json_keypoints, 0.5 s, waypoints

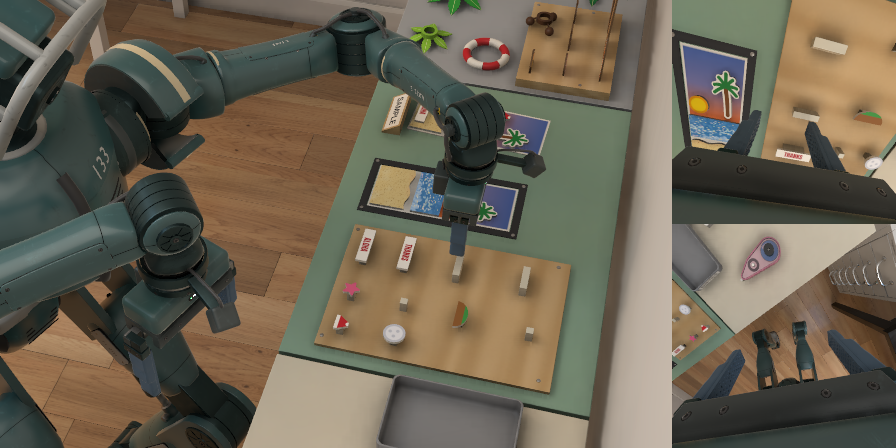R 407 -87 259, 0 0 -100, 0 -100 0, 110. L 464 389 55, -1 0 -100, 37 -93 0, 59. Base. Camera 972 -547 1234, -41 53 -74, 80 60 -2
{"right": {"points": [407.1, -86.9, 379.2, 407.1, -22.0, 259.2, 407.2, -152.0, 259.3]}, "left": {"points": [465.0, 389.2, 175.1, 478.4, 352.3, 55.0, 448.8, 425.7, 55.2]}, "base": [0.0, 0.0, 0.000]}

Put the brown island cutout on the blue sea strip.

{"right": {"points": [407.2, -87.1, 379.1, 407.1, -22.1, 259.1, 407.2, -152.1, 259.1]}, "left": {"points": [529.5, 282.8, 165.7, 543.1, 245.7, 45.7, 513.6, 319.1, 45.8]}, "base": [0.1, 0.0, 0.000]}
